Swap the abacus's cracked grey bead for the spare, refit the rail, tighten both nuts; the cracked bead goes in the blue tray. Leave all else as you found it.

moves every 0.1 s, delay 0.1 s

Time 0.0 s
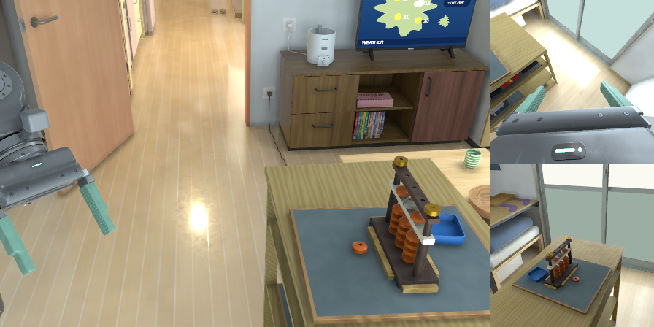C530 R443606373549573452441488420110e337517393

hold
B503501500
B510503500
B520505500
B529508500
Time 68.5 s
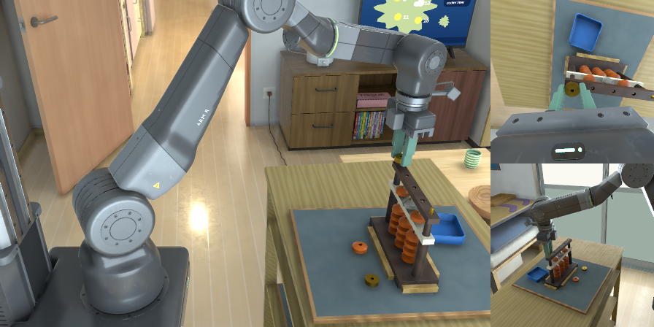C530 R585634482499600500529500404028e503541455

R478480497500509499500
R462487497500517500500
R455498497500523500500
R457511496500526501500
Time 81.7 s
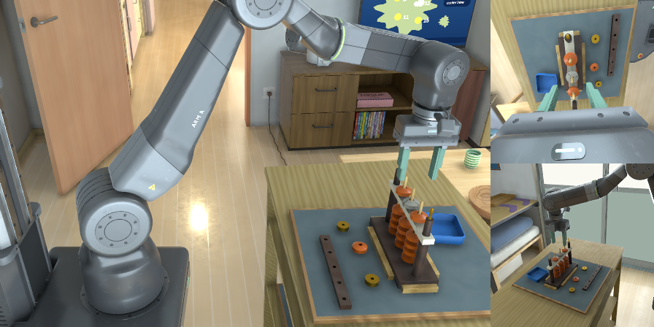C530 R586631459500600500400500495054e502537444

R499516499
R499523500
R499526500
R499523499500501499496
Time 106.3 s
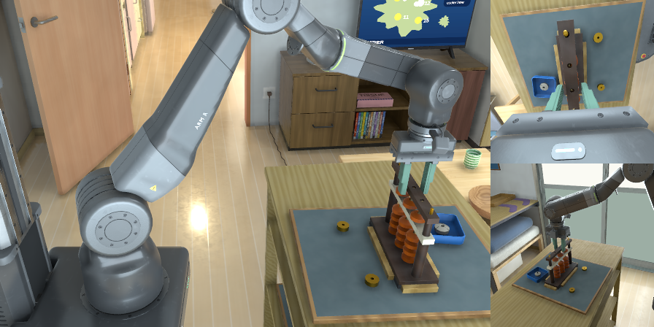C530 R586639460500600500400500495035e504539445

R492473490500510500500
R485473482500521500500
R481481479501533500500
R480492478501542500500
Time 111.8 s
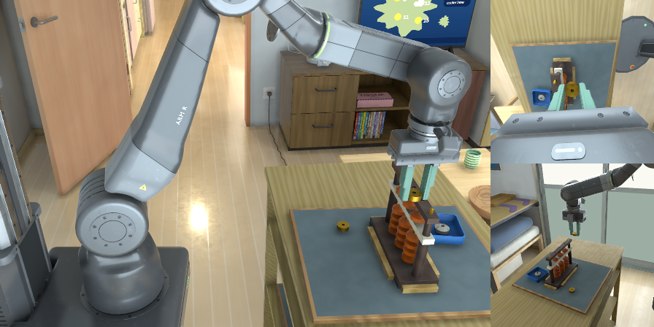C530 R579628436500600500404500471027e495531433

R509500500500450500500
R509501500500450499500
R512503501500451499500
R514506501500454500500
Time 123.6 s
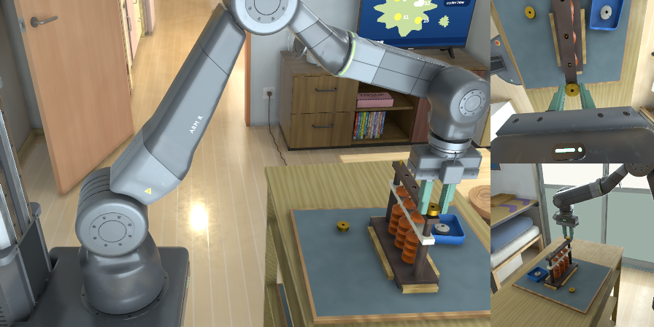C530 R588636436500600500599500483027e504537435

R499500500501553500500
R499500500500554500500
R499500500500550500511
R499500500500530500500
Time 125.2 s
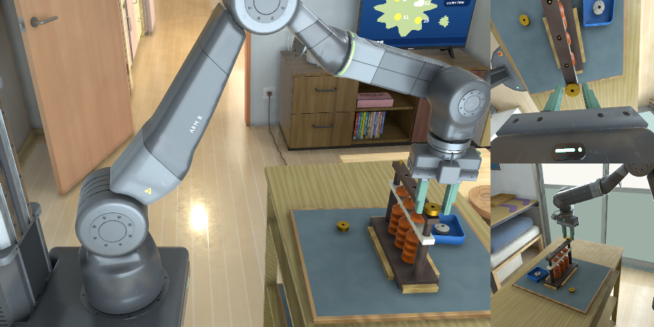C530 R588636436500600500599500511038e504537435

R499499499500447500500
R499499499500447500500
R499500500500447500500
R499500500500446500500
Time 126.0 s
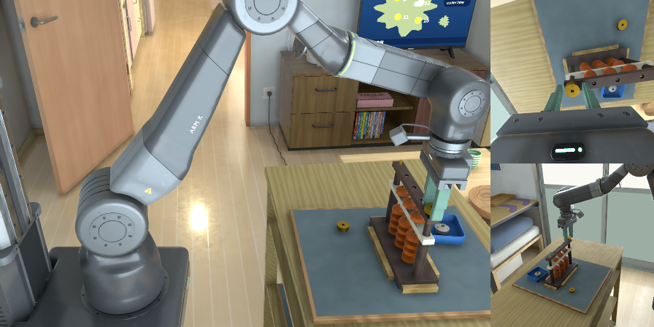C530 R588636436500600500482500598038e504537435

R499499500500447500500
R499500500500446500500
R499500499500446500500
R499499499500447499500
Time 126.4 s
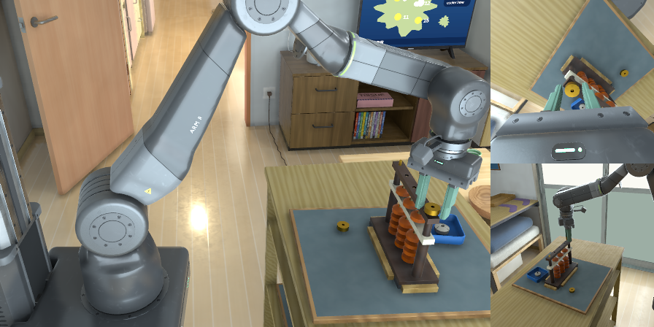C530 R588636436500600500416500554038e504537435

R499499500500447499500
R499499500500447500500
R499499500500447500500
R499499499500447500500
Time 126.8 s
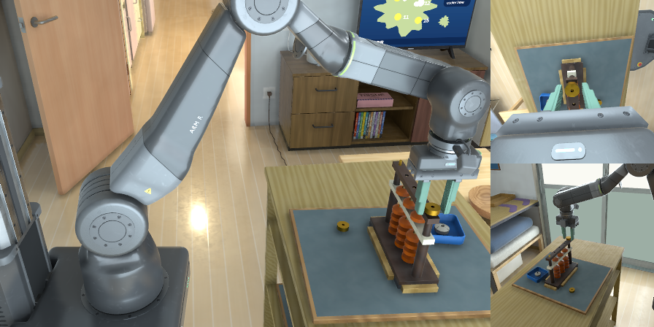C530 R588636436500600500403500475038e504537435

R499499499500446500500
R499500500500446500500
R499500500500447499500
R499499500500447499500
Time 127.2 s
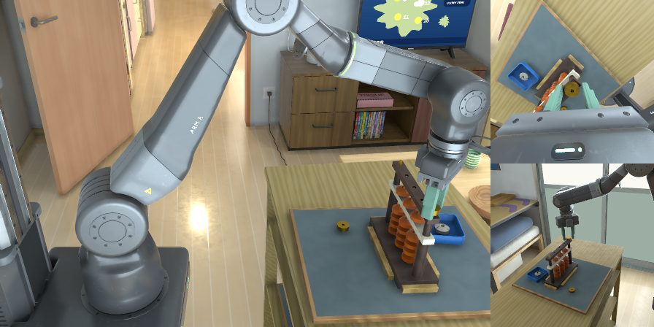C530 R588636436500600500453500412038e504537435

R499499500500450500500
R499499500500469500500
hold
hold
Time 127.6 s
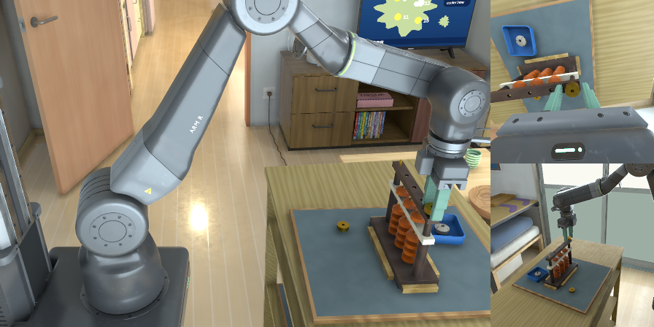C530 R588636437500600500499500400038e504537435

hold
R499499499500500500485
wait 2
R499500500
hold
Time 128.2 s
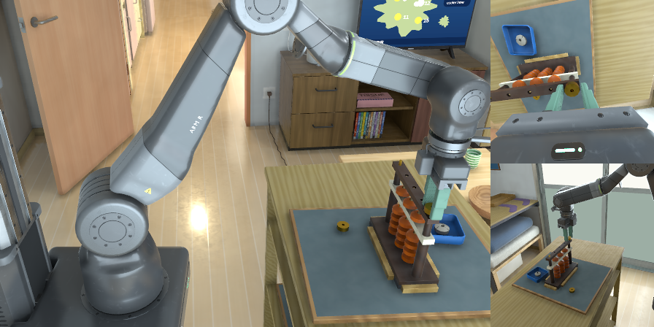C530 R588636436500600500499500400027e504537435

hold
R499500499500512500500
R499500499500534500494
R499500499500549500500
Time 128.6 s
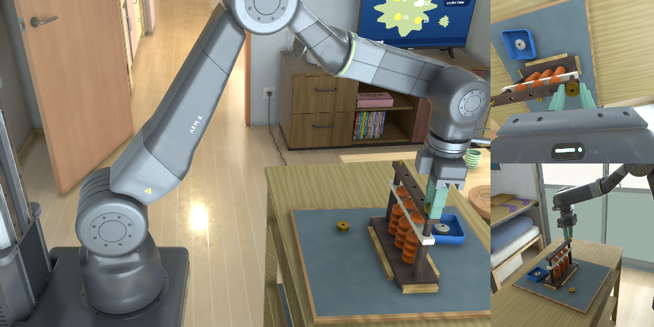C530 R588636436500600500474500403027e504537435

R499500499500553500500
R499500499500553500500
R499500499500553500500
R499500499500554500500
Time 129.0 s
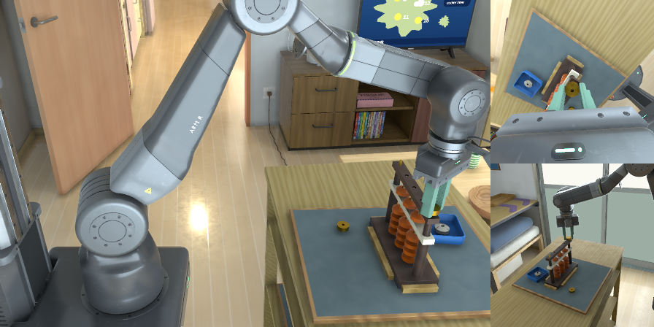C530 R588636437500600500412500452027e504537435

R499500499500554500500
R499500499500553500500
R499500499500553500500
R499500499500554500500
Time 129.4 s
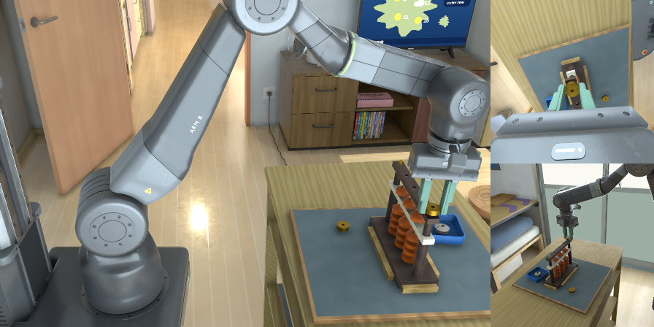C530 R588636437500600500405500532027e504537435

R499500499500554500500
R498500499500553500500
R498500499500553500500
R498500499500553500500
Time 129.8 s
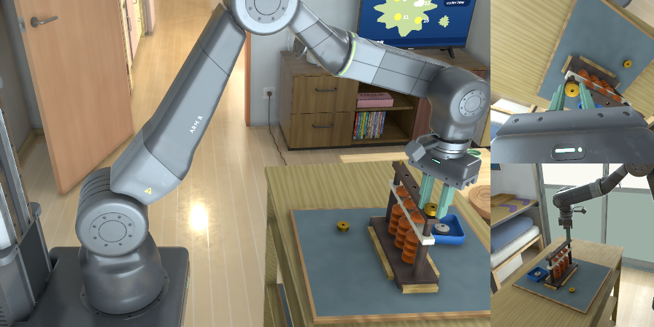C530 R588636437500600500450500587027e504537435

R498500499500553500500
R498500499500554500500
R498500499500554500500
R498500499500553500500
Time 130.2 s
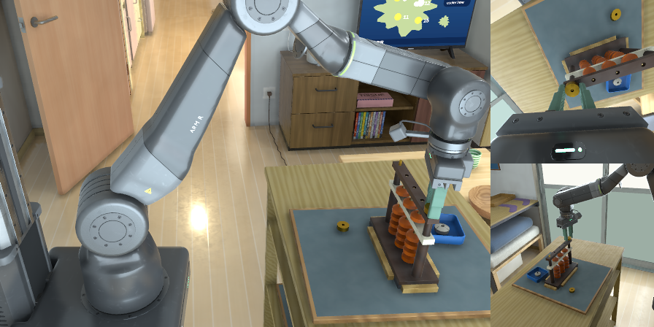C530 R588636436500600500540500592027e504537435

R498500499500553500500
R498500500500554500500
R498500500500554500500
R498500500500553500500
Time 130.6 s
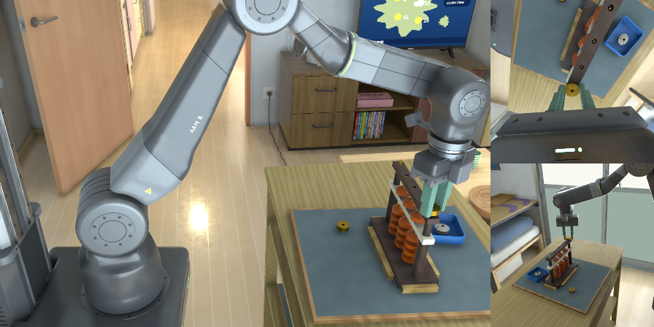C530 R588636436500600500594500533027e504537435

R498500500500553500500
R499500500500553500500
R499500500500553500500
R499500500500554500500
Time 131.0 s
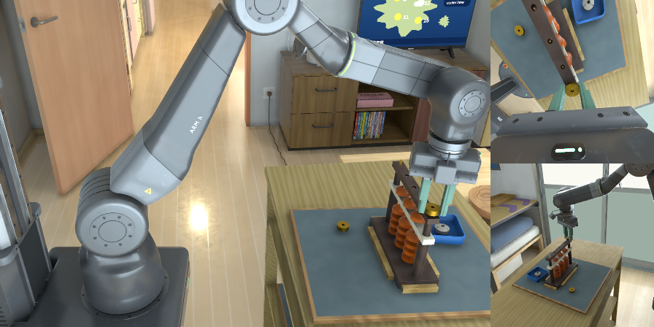C530 R588636436500600500589500454027e504537435

R499500500500554500500
R499500500500541500511
R499500500500519500500
hold
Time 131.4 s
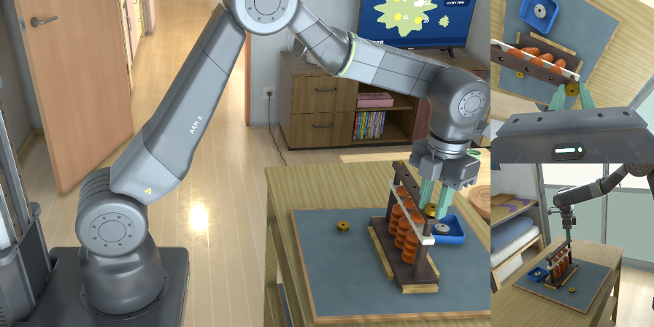C530 R588636436500600500549500413027e504537435

hold
hold
hold
R499499499500488500500
R499499499500467500500
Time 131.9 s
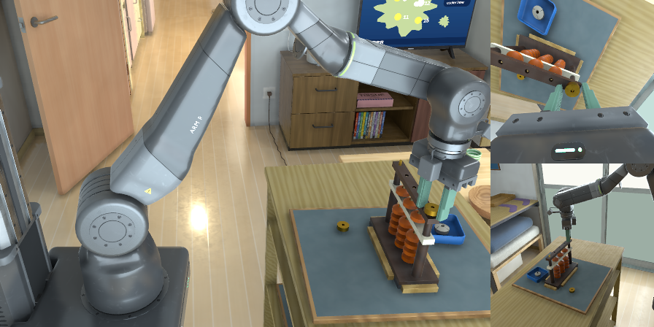C530 R588636437500600500551500414038e504537435

R499499500500453500500
R499499500501448500500
R499499500501447500500
R499499499500448499500
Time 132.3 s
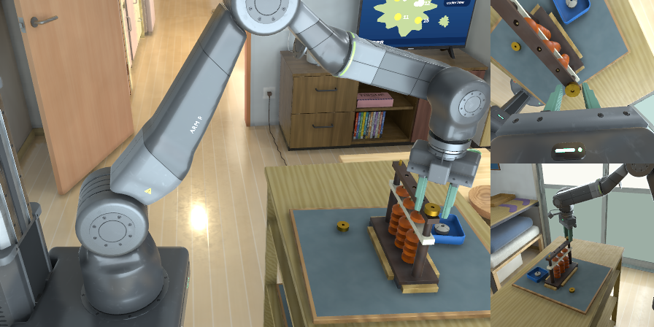C530 R588636437500600501595500468038e504537435

R499499499500448499500
R499499500500448500500
R499500500500448500500
R499500500500448500500
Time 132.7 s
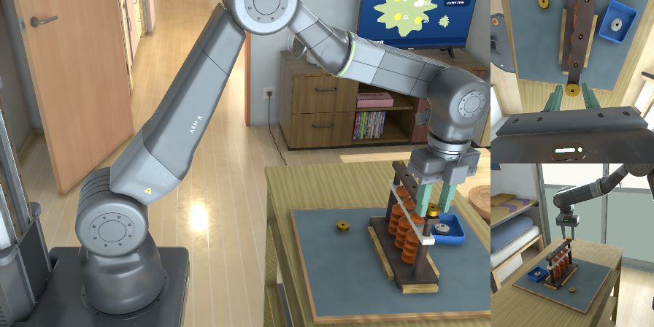C530 R588636437500600500589500546038e504537435

R499499499500448500500
R499499499500447500500
R499499500500447500500
R499499500500448500500
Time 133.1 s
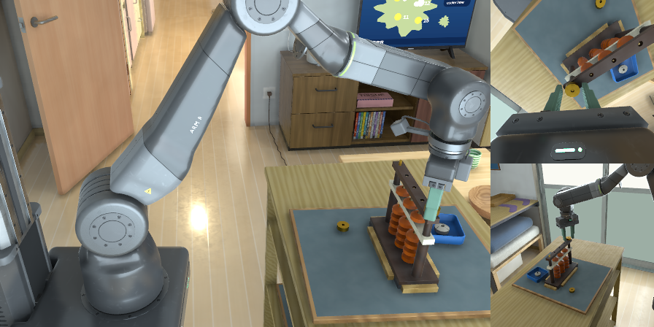C530 R588636436500600500528500596038e504537435

R499499500500448499500
R499499499500448499500
R499499499500448500500
R499500500500448500500
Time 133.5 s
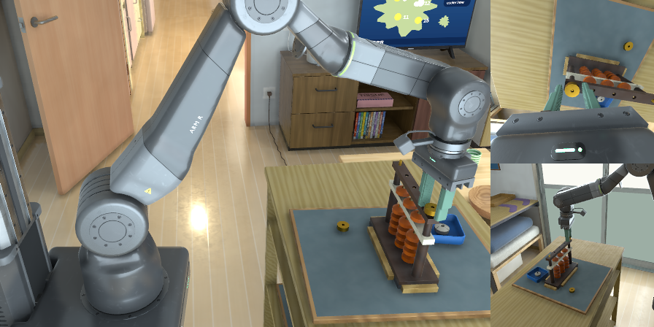C530 R587636436500600500450500587038e504537435

R499500500500448500500
R499499500500448500500
R499499499500448500500
R499499499500448499500
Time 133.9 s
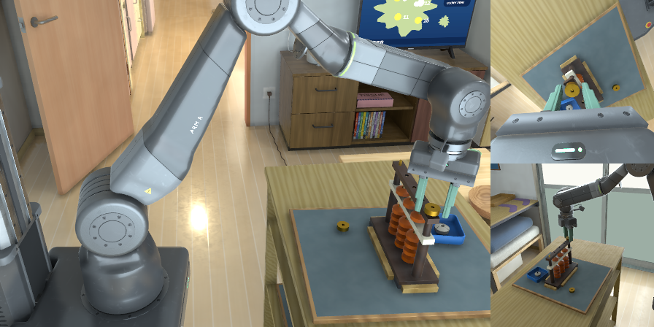C530 R588636436500600500403500524038e504537435

R499499500500447499500
R499499500500447500500
R499500500500448500500
R499500499500448500500
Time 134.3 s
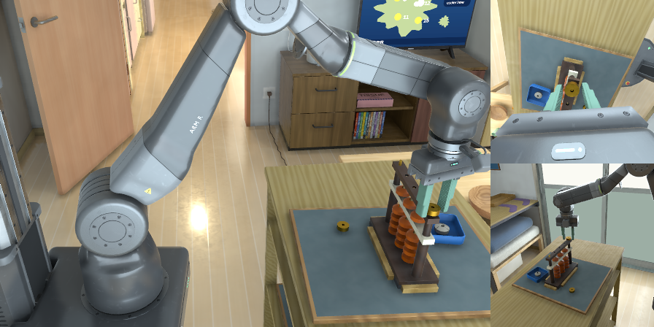C530 R588636436500600500416500446038e504537435

R499499499500460500500
R499499500500481499500
hold
R499499500500500500500
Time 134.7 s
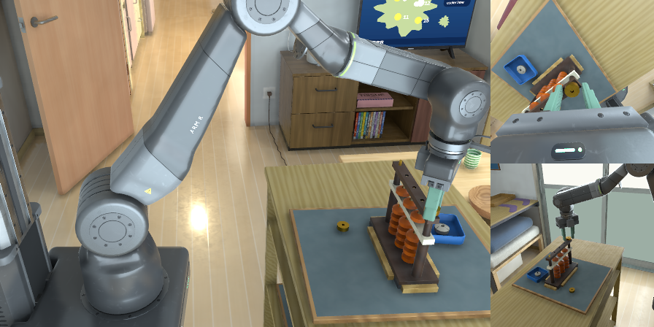C530 R588636436500600500449500414038e504537435

hold
hold
R499499499500500500462
hold
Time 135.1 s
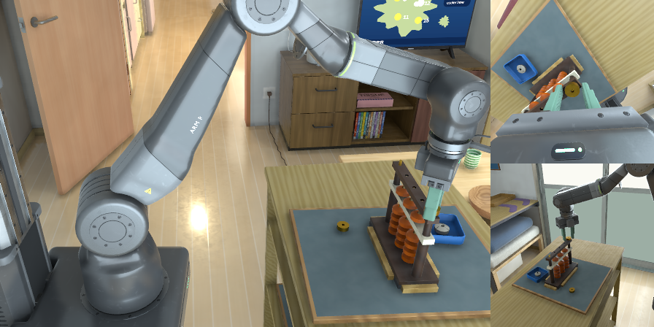C530 R588636436500600500449500414038e504537435

hold
hold
hold
hold
R498499500500512500500
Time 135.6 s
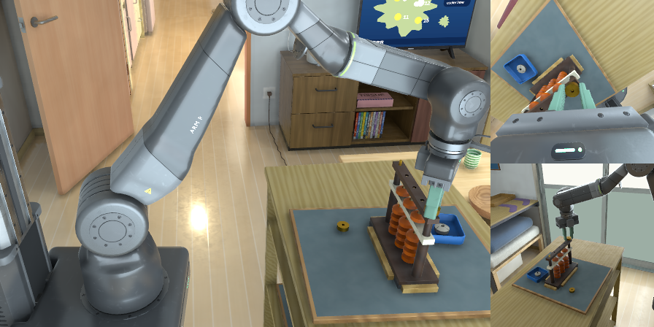C530 R588636436500600500449500414027e504537435

R498499500500532500500
R498499500500545500500
R498499500500549500500
R499499500500549500500
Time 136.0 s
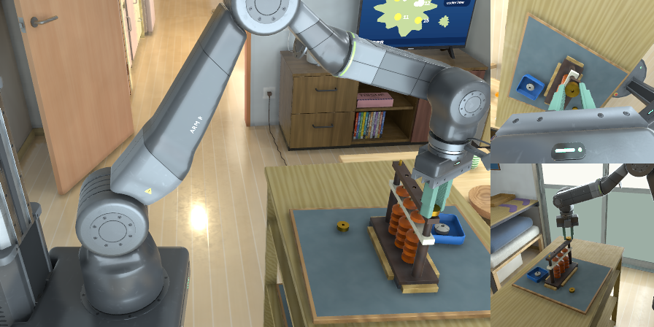C530 R588636436500600500409500458027e504537435

R499499500500549500500
R499499500500550500500
R499499500500550500500
R499499500500549500500
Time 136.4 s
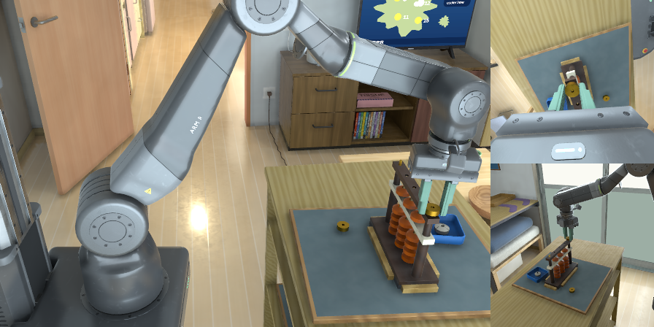C530 R588636436500600500406500533027e504537435

R499499500500549500500
R499499500500549500500
R499499500500549500500
R499499500500550500500
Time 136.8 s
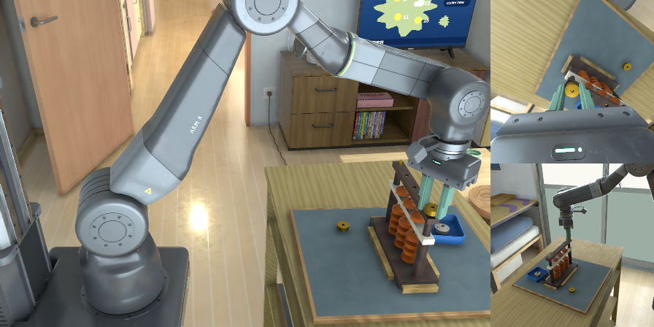C530 R588636436500600500454500589027e504537435

R499499500500550500500
R499499500500549500500
R499499499500549500500
R499499499500545500500
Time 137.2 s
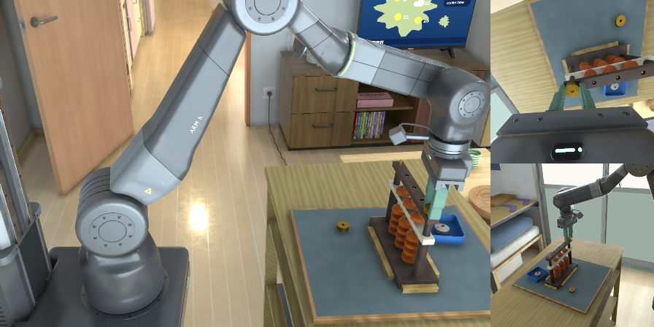C530 R588636436500600500528500596027e504537435

R499499499500536500500
R499499499500531500500
R499499499500530500500
R499499499500530500500
